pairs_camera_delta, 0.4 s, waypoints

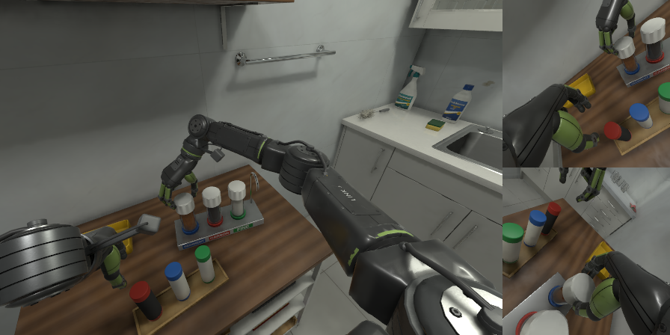R -206 94 627, -2 79 61, -78 37 -50, 51, tips 15 14 124, 24 80 125, 6 80 125, -10 43 56, -22 42 51. L -261 200 411, 0 81 59, 54 50 -68, 47, tips 15 -16 124, 24 -77 125, 7 -78 125, -10 -40 66, -21 -39 60. Base. Head -32 36. Camera 618, 0 -80 -59

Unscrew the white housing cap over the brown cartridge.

R: position x=+1 y=+4 z=+3 rotation rx=-0.6 ry=+6.6 rz=+3.2 grip=+2 thumb thumb_x=+0 thumb_y=-2 thumb_z=+0 index index_x=+0 index_y=+2 index_z=+0 middle middle_x=+0 middle_y=+2 middle_z=+0 ring ring_x=+0 ring_y=-1 ring_z=+0 little little_x=+1 little_y=+0 little_z=+0 | L: position x=+0 y=+0 z=+0 grip=+1 thumb thumb_x=+0 thumb_y=+1 thumb_z=+0 index index_x=+0 index_y=-1 index_z=+0 middle middle_x=-1 middle_y=+0 middle_z=+0 ring ring_x=+0 ring_y=+0 ring_z=+1 little little_x=+0 little_y=+0 little_z=+0 | base forward=+0 left=+0 turn_left=+0.0
